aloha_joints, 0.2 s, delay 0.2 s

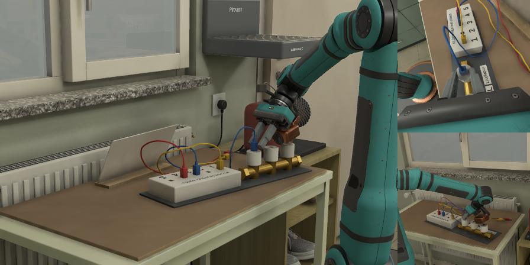R joints 46 -10 125 37 89 53, 425 -188 116, 20 65 -73, 95 -30 0, 27. Base. Camera -311 1401 512, 49 -84 -21, -86 -51 1
[0.808, -0.171, 2.181, 0.639, 1.556, 0.918, 0.25, 0.000, 0.000, 0.000]

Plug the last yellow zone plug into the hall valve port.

[0.782, -0.220, 2.097, 0.456, 1.515, 1.007, 0.25, 0.000, 0.000, 0.000]
